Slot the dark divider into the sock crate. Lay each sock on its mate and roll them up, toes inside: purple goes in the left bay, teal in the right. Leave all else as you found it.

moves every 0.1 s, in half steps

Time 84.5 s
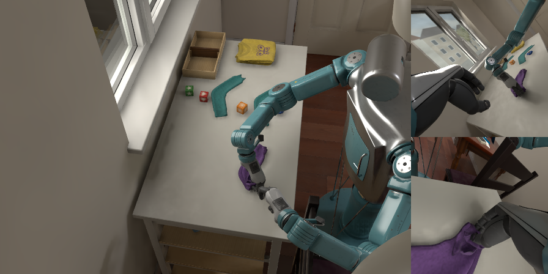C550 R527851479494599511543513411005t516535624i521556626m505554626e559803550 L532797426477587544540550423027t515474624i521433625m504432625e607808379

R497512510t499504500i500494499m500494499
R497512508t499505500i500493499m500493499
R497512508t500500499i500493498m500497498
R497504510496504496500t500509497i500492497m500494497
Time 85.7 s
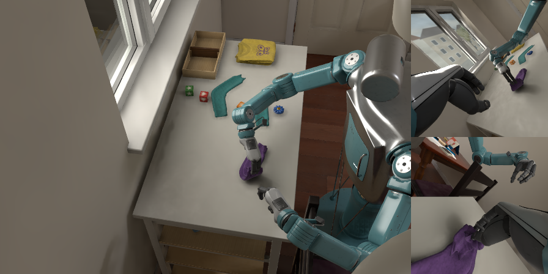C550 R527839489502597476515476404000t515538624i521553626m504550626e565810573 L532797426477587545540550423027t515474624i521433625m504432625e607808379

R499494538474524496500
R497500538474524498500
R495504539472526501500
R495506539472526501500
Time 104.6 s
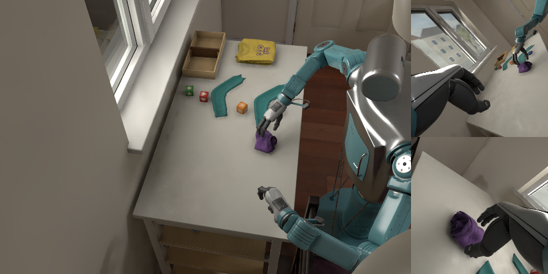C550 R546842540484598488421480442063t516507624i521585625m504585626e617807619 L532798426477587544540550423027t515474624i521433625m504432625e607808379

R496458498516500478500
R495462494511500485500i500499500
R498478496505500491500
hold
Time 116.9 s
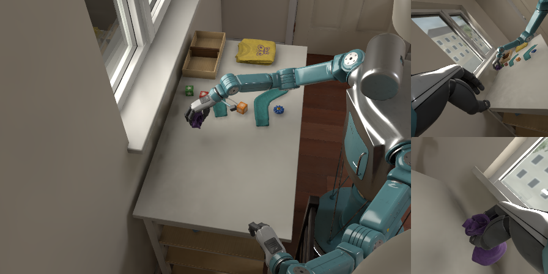C550 R469828544468594491410466473016t515530624i521561625m504561625e569810583 L521781386478586545539550423027t515474624i521433625m504432625e592778379

B500493497
B501492497
B501491497
B501491497
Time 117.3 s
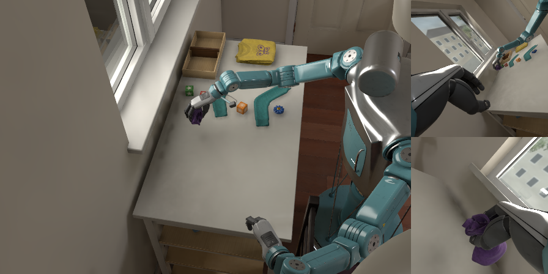C550 R468828550467594491409466474016t515530624i521561625m504561625e569810587 L519781391478586545538550423027t515474624i521433625m504432625e590778383

B500491496
B500490496
B500490496
B501490496
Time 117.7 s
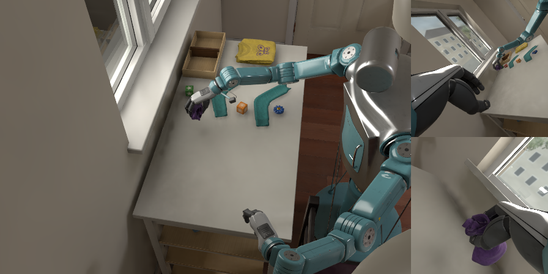C550 R468828556467594492409466475016t515530624i521561625m504561625e570810593 L517781397479586545537550422027t515474624i521433625m504432625e589778388

B501491496
B500492497
B500493497
B500493498
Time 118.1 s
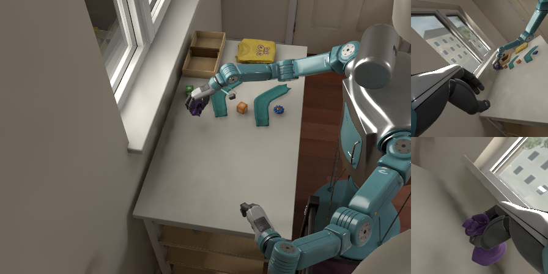C550 R468827562467594492409466476016t515530624i521561625m504561625e570810597 L516780402479586546537550422027t515474624i521433625m504432625e587778392

B501495498
B501497499
L500500498 B500498499
hold
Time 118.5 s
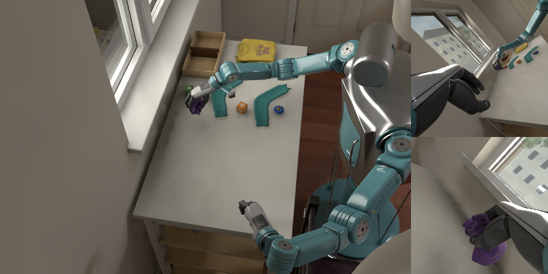C550 R468828564467594492409466476016t515530624i521561625m504561625e570810599 L515781404479586546536550422027t515474624i521433625m504432625e586778394

B500499500
B500497499
B500496498
B500494498
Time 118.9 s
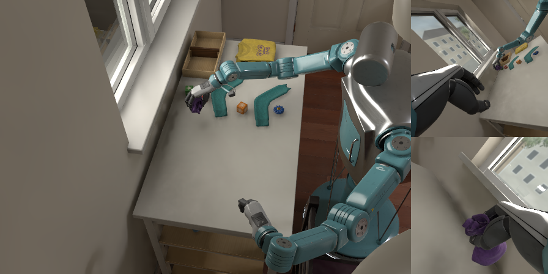C550 R468828566467594492409466477016t515530624i521561625m504561625e571810601 L515780406479586546536550421027t515474624i521433625m504432625e585778396

B501493498
B501492497
B500491496
B500490496
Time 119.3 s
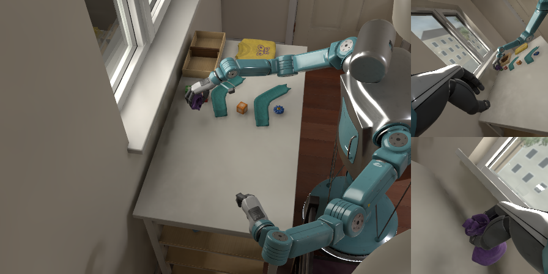C550 R468828571467594493409466478016t515530624i521561625m504561625e571810605 L513781411480586546535550421027t515474624i521433625m504432625e584778400

B501490496
B501490496
B500490497
B500491497
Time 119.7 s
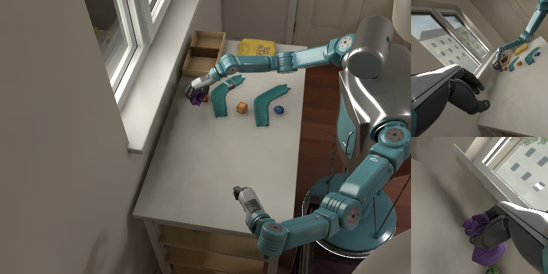C550 R469828578467594493408466479016t515530624i521561625m504561625e571810610 L512781417480586546535550421027t515474624i521433625m504432625e582778405

B501492497
B501492497
B500493497
B500494497
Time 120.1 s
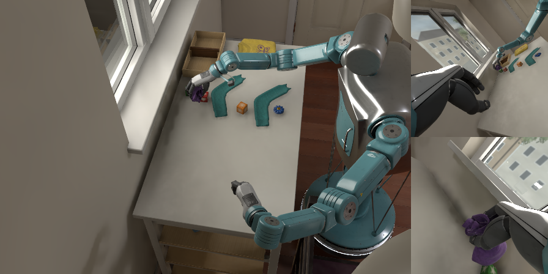C550 R469828583467594493408466480016t515530624i521561625m504561625e572810615 L510780422481587546534550420027t515474624i521433625m504432625e581778409

B500496498
B500497499
hold
hold
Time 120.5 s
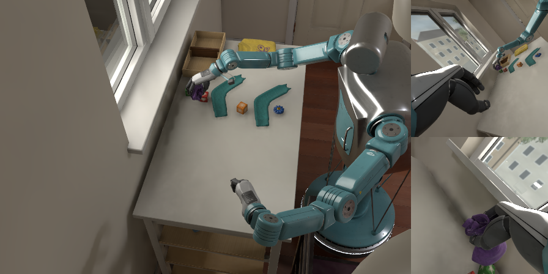C550 R469828585467594493408466480016t515530624i521561625m504561625e572810616 L510780423481586546533550420027t515474624i521433625m504432625e580778411

B500498499
B500496499
B501495498
B501494498
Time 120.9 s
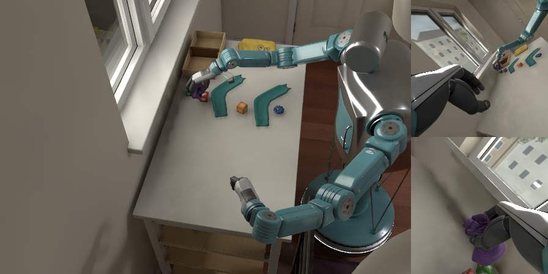C550 R469827587467594494408466480016t515530624i521561625m504561625e572810618 L509780425481586547533550420027t515474624i521433625m504432625e579778413

B500492497
B500491497
B500491496
B501490496
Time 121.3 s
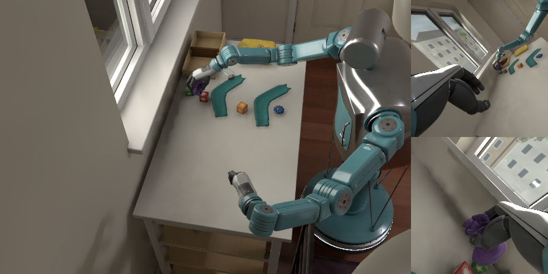C550 R469828593467594494408466481016t515530624i521561625m504561625e573810623 L508780431482586547532550420027t515474624i521433625m504432625e578778417

B501490496
B501490497
B500490497
B500491496
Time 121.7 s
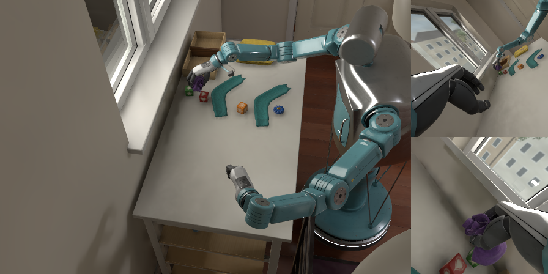C550 R469828598467594494408466482016t515530624i521561625m504561625e573810628 L506781436482586547532550420027t515474624i521433625m504432625e576778422

B500492496
B501493497
B501494498
B500495498
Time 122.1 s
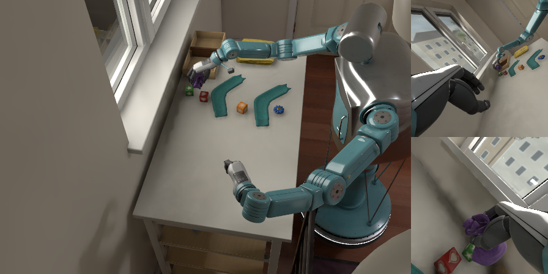C550 R470828604467594495407466483016t515530624i521561625m504561625e574810632 L505781441483586547531550419027t515474624i521433625m504432625e575778426

B500496499
hold
B500497499
B500487495
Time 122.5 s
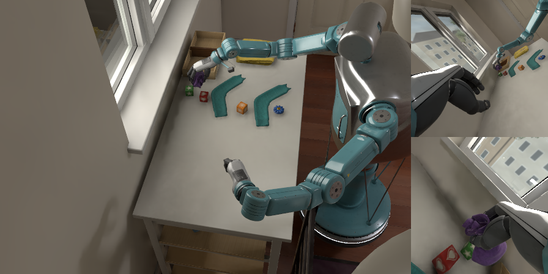C550 R470828605467594495407466483016t515530624i521561625m504561625e574810634 L505781442483586547531550419027t515474624i521433625m504432625e575778428

B501472489
B502457484
R499502506498500500500 B502448480
B502445479
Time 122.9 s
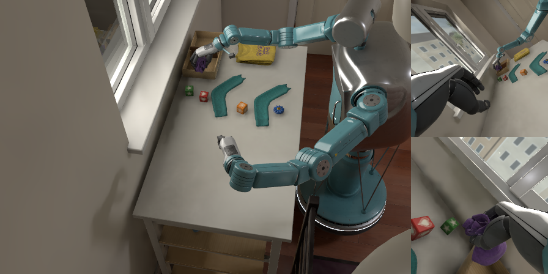C550 R473828635466594496407466488016t515530624i521561625m504561625e578810654 L499781471485586548526550418027t515474624i521433625m504432625e569778448

B502447480
B502455483
B501466487
B501481493
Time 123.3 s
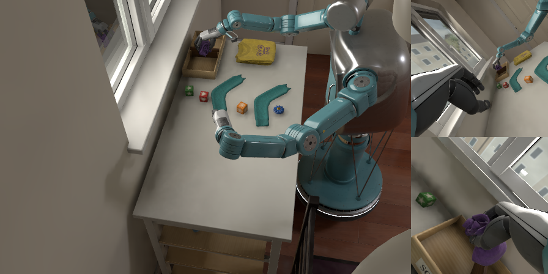C550 R477828662466594497406466493016t515530624i521561625m504561625e584810678 L496780497488587548522550416027t515474624i521433625m504432625e564778474

hold
hold
hold
hold
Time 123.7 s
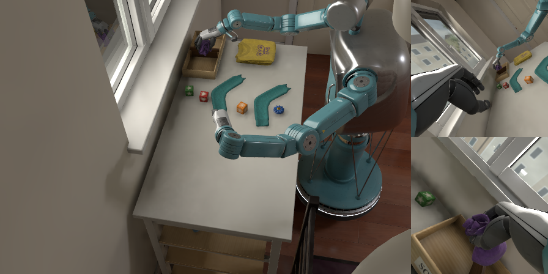C550 R477827662466594498406466493016t515530624i521561625m504561625e584810679 L495781496487586549522550416027t515474624i521433625m504432625e563778475

hold
hold
hold
hold
R498520496
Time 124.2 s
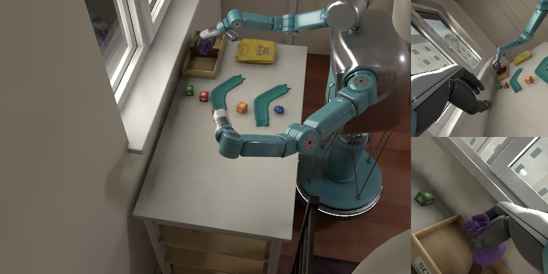C550 R477827662466594498406466493016t515530624i521561625m504561625e584810680 L495780497487586549522550416027t515474624i521433625m504432625e563778475

R497542490
R495562486
R491568485
R489564489500502500500
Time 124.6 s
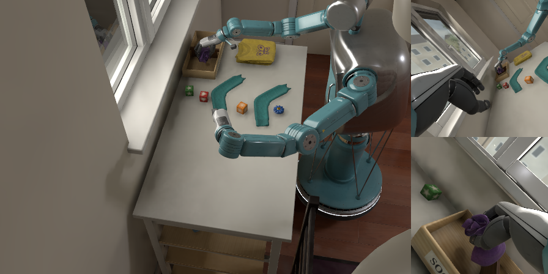C550 R476839660466594498406466493016t515530624i521561625m504561625e585814676 L495781497487586549522550416027t515474624i521433625m504432625e563778475

R485552493
R486540497
R490526499
R496512500
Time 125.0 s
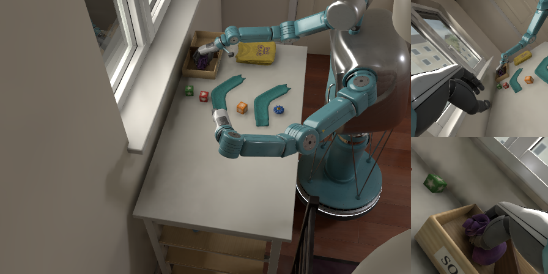C550 R473848659466594498406466494016t515530624i521561625m504561625e583815672 L495781497487586549522550416027t515474624i521433625m504432625e563778475

R498504500
hold
hold
Rt499500500
R500498500t500495501i500506501m500506501
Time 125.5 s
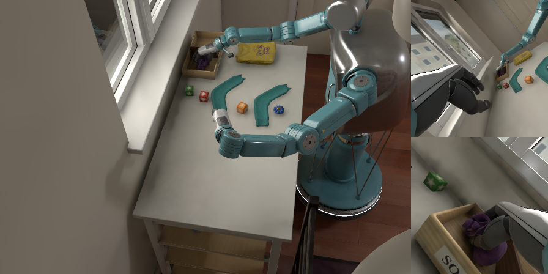C550 R473849659466594498406466494017t515529624i521561625m504561625e583815672 L495780497487586549522550416027t515474624i521433625m504432625e563778475

Rt500485501i500517501m500518501
Rt500479500i500524500m500520500
Rt500481499i500519499m500518499
R500502500500500500500t500483499m500511499
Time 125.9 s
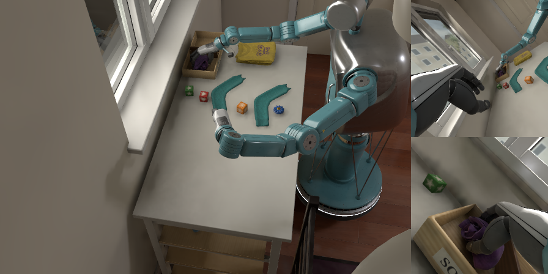C550 R473848659466594498406466494056t515513624i521585625m504583625e583815672 L495780496487586549522550416027t515474624i521433625m504432625e563778475

Rt500486499
Rt500487499
Rt500489499
Rt500490499
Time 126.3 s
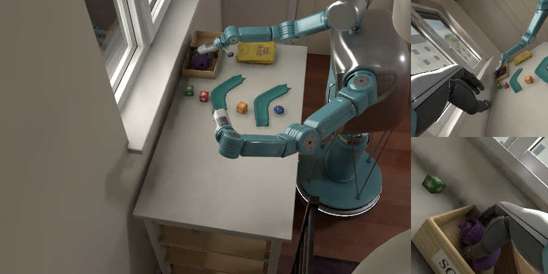C550 R472847659466594498406466494066t515506624i521587625m504587625e583815672 L495781497487586549522550416027t515474624i521433625m504432625e563778475

hold
hold
R502508502t500494500
R502506502t500495500
R502504500t500496500
